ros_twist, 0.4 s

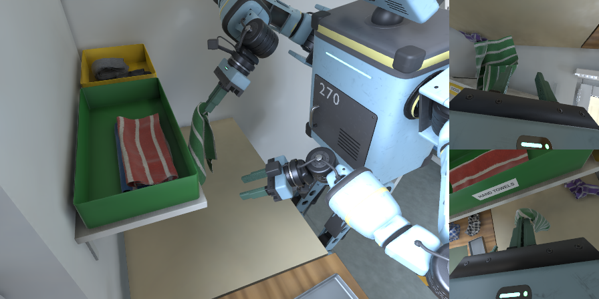R 477 -69 1174, 64 0 -77, -8 -99 -7, 2. L 429 88 1001, 75 -42 -51, 48 88 -1, 49. Base. Camera 669 521 1553, -29 -71 -65, -93 36 1

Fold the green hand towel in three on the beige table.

right_twist: {linear: {x: -0.002, y: 0.000, z: 0.065}, angular: {x: -0.14, y: -0.02, z: 0.16}}
right_gripper: {position: 0.000}
left_twist: {linear: {x: -0.009, y: -0.016, z: 0.008}, angular: {x: 0.00, y: -0.01, z: -0.06}}
left_gripper: {position: 0.049}
cmd_vel: {linear: {x: 0.000, y: 0.000}, angular: {z: 0.000}}
